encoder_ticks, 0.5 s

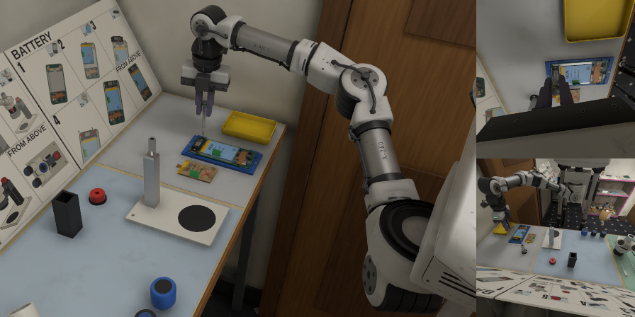R joints 60 114 -98 65 -66 94 73, 794 -282 965, 0 -1 -100, -94 -34 0, 14. Torso joints 531. Base. Camera 281 561 1577, 34 -72 -61, -86 -50 10
2733,3341,936,2783,1298,3113,2883,14,531,0,0,2048

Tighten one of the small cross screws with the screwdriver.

2729,3350,915,2779,1320,3104,3614,0,529,0,0,2048
